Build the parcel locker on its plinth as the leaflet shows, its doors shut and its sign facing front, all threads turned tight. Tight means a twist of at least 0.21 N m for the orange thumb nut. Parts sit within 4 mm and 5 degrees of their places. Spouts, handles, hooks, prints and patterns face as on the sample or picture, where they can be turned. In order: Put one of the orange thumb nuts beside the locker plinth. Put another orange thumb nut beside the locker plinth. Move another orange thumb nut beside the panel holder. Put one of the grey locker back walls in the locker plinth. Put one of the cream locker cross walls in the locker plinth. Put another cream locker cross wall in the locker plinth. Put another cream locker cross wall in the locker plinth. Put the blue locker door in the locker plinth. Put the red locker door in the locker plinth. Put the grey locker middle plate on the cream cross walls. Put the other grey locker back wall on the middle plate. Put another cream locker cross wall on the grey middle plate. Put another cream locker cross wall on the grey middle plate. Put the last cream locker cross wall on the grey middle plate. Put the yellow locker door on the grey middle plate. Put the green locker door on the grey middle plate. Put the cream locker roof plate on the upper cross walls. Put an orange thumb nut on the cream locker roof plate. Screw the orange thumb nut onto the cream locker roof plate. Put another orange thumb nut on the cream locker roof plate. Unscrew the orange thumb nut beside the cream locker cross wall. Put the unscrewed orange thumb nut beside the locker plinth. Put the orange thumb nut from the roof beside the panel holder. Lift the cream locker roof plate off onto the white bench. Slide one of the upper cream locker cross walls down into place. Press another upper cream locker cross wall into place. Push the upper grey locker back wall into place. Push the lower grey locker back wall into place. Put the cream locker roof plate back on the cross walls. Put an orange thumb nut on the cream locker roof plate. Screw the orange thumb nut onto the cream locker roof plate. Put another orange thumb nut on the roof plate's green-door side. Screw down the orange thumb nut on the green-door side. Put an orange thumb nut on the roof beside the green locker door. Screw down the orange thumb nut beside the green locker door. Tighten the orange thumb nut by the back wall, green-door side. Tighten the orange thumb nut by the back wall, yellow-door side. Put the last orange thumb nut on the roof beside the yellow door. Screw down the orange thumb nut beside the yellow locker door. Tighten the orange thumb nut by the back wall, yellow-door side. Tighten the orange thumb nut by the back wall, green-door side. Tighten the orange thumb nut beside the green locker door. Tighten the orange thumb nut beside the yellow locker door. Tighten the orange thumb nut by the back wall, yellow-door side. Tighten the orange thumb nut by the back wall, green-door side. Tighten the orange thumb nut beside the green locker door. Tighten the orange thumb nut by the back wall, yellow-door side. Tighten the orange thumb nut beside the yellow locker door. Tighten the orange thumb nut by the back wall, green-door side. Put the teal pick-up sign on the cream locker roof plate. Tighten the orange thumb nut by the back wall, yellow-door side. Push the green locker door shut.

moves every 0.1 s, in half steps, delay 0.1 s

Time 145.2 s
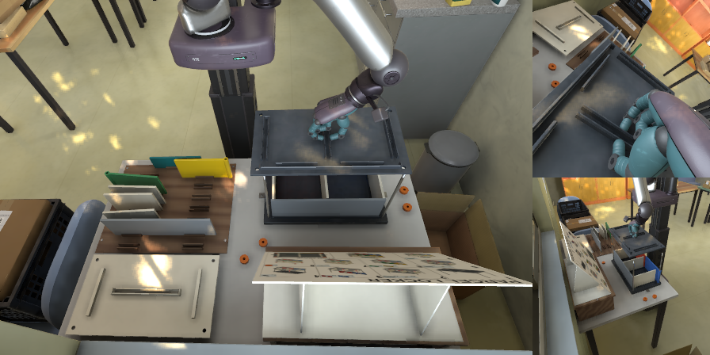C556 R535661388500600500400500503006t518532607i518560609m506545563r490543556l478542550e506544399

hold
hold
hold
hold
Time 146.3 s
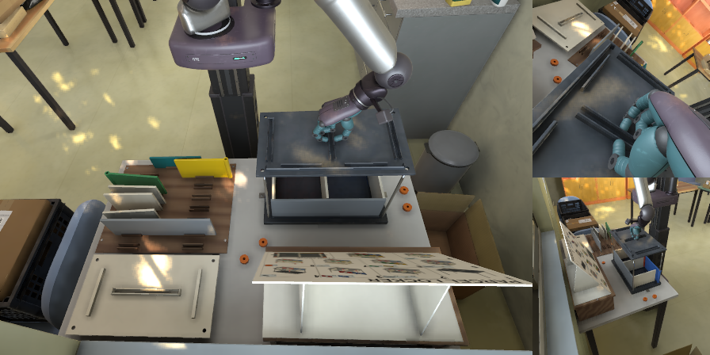C556 R536662388500600500400500503006t518532607i518560609m506545563r490543556l478542550e508544400

hold
R500502502496498504500t501521486i505478483
R500510502492496506500
R500518504
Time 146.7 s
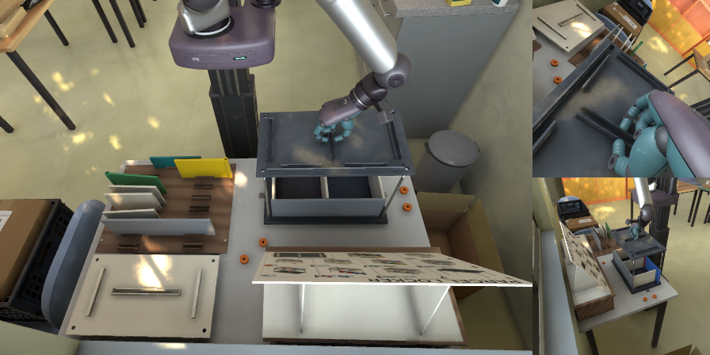C556 R537663388498600498400498503006t518532607i518560609m506545563r490543556l478542550e509545400

R500520502
R498520502
R498520502
hold
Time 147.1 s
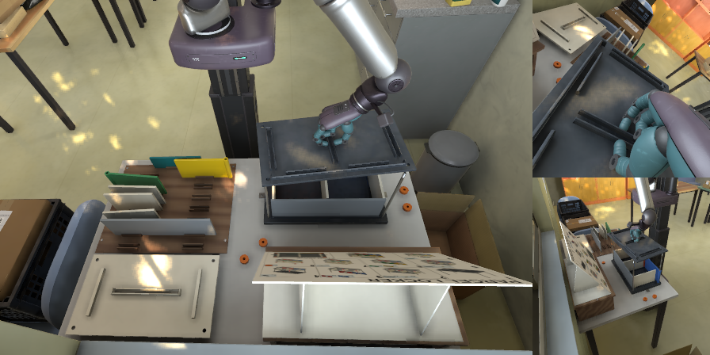C556 R537667388497600497400497502006t516532607i518561609m506545563r490543556l478542550e511548400

hold
hold
R498500502
R496490504
R496488504
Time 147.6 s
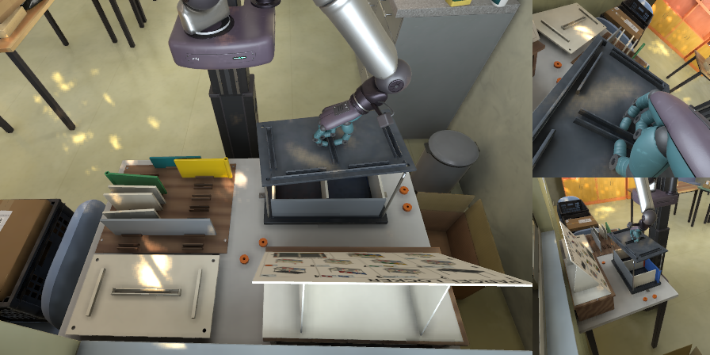C556 R537667388497600497400497502006t516532607i519561609m506545563r490543556l478542550e511548400

hold
hold
hold
hold
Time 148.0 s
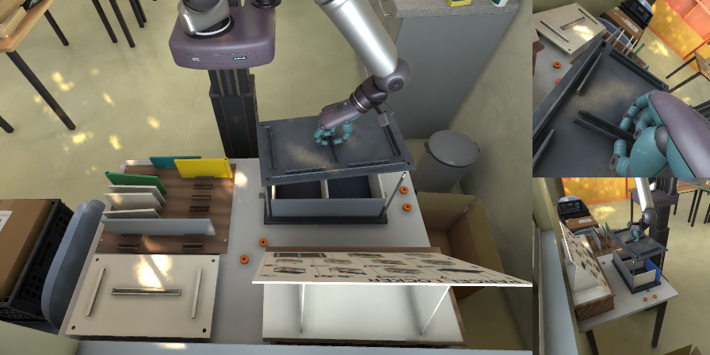C556 R537666388497600497400497502006t516532607i518561609m506545563r490543556l478542550e511547400

Rt504521487
R500492502500504500500
R500486500500512502500
R500482500500516502500
R498484500500518502500
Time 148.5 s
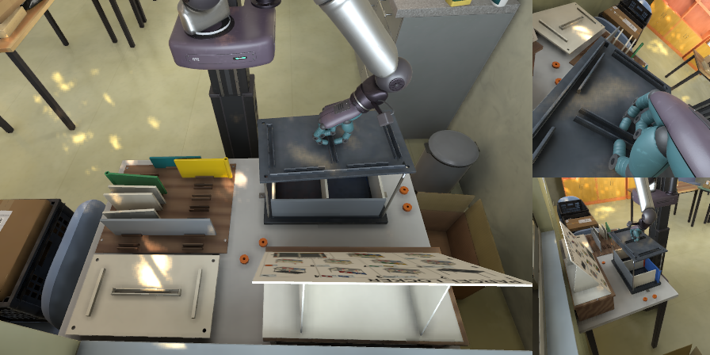C556 R537665388497600497400497505006t517532607i519561609m506545563r490543556l478542550e510547400

R498488502500514502500
hold
hold
hold
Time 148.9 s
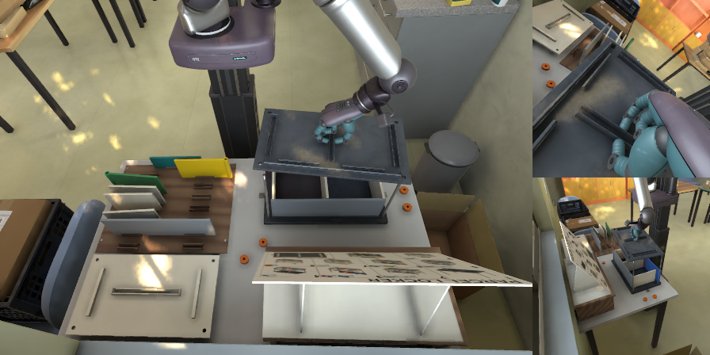C556 R537664388495600497401495513006t518532607i518560609m506545563r490543556l478542550e510548399

R498490504500494498500
R498488504500486496500
R496488506500480494500
R496490506500482494500
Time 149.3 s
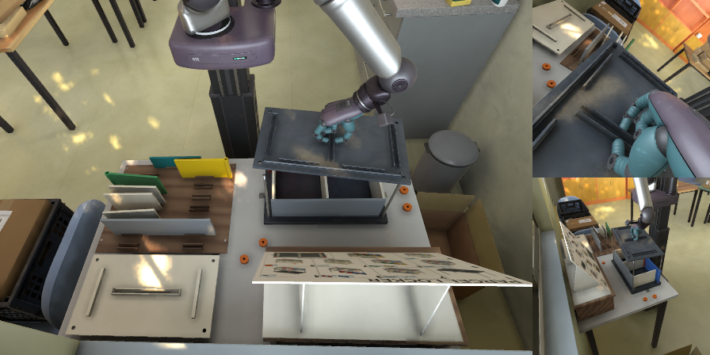C556 R537663388496600497400497508006t519532607i518560609m506545563r490543556l478542550e509546400

R496492504500486496500
hold
hold
hold
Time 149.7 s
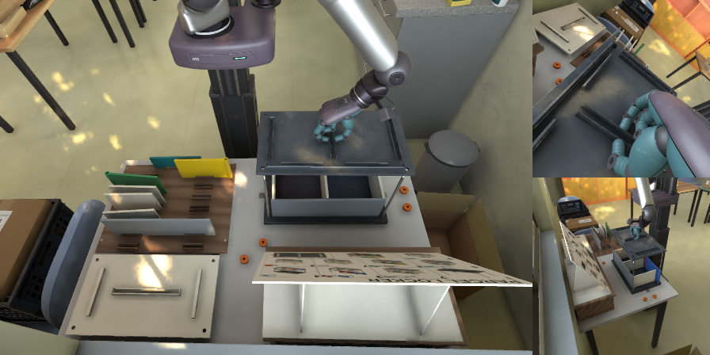C556 R537662388499600497400499501006t519532607i518560609m506545563r490543556l478542550e509544400

R498506502500500498500
R498514502
R498520502
R498520502498500498500
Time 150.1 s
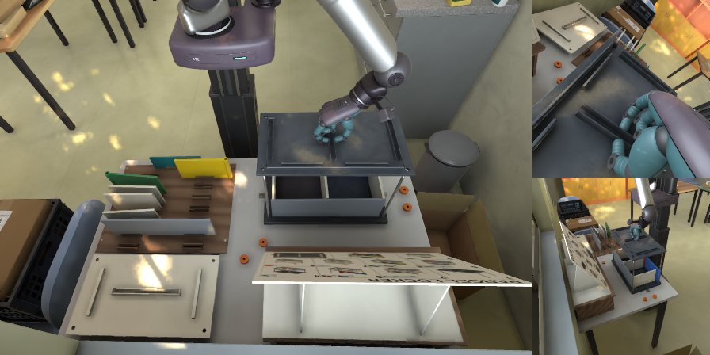C556 R537664388499600498400499501006t519532607i518560609m506545563r490543556l478542550e509546400

R498518502
R496518502
hold
R498504502
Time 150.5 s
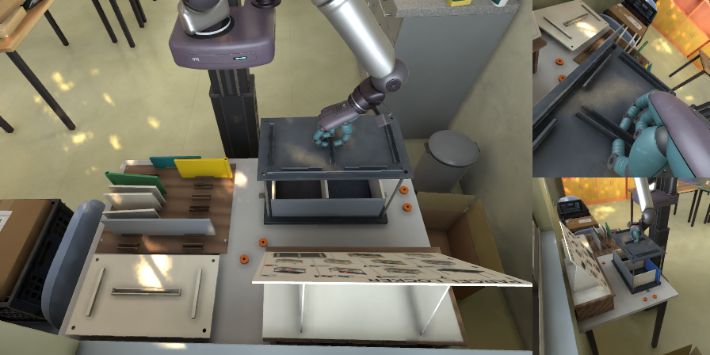C556 R537668388500600497400500501006t518532607i518560609m506545563r490543556l478542550e510548399

hold
hold
hold
R498506502e508508502
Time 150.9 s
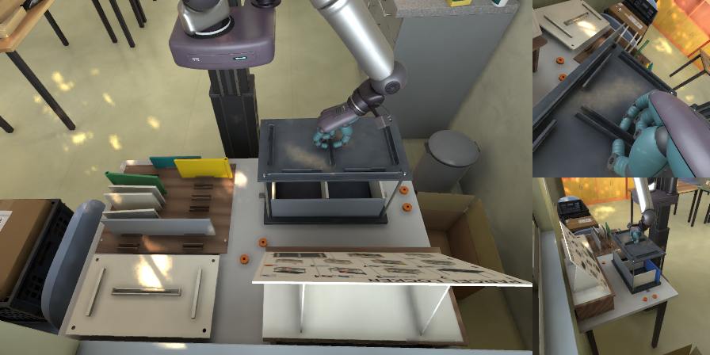C556 R537669388500600497400500501006t518532607i518560609m506545563r490543556l478542550e510548399

R496516502e512514502
R496522502
R498518502
R498510502
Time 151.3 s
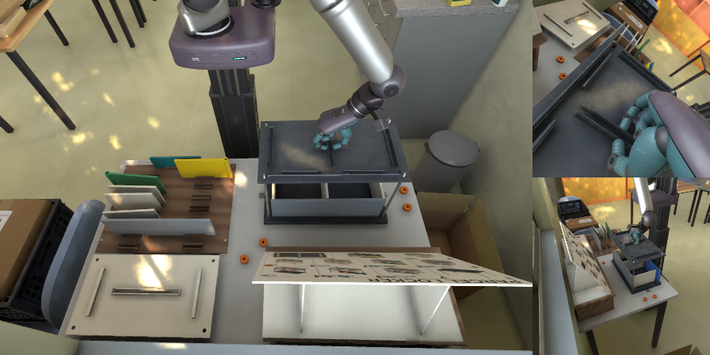C556 R537672388500600497400500501006t518532607i518560609m506545563r490543556l478542550e512551399

hold
hold
hold
R498518504
